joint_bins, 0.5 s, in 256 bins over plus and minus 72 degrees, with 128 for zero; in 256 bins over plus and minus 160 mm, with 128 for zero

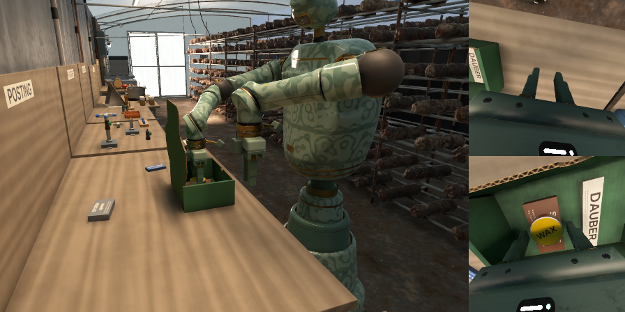R joints 83 4 -101 66 108 -89 86, 513 0 39, 0 -2 -100, -8 100 -2, 71. L joints 108 64 -113 116 116 -91 78, 419 310 151, -1 0 -100, 0 100 0, 29. Torso joints 332. Base. Camera 664 1041 457, -26 -92 -30, -96 27 0

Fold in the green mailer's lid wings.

137 130 127 136 137 124 133 164 126 130 131 128 125 133 117 59 127 128 128 128
